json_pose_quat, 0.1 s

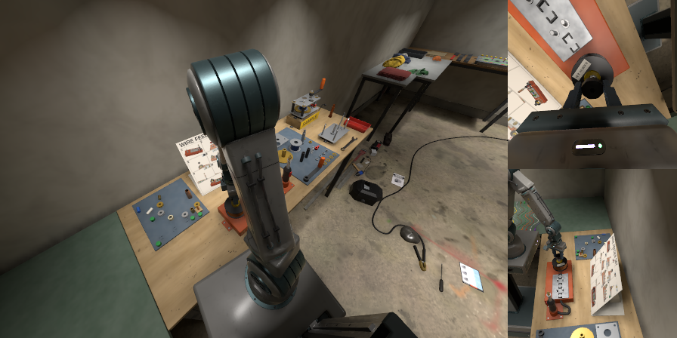R 374 -40 155, 0 0 -100, -94 33 0, 39. Base. Camera -9 107 765, 57 -36 -73, -54 -84 0
{"arm": {"position": [0.374, -0.040, 0.155], "rotation": [0.001, 0.577, -0.817, -0.001], "gripper": 0.039}, "base": [0.000, 0.000, 0.000]}

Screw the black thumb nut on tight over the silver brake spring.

{"arm": {"rotation": [0.001, 0.360, -0.933, -0.001], "gripper": 0.036}}
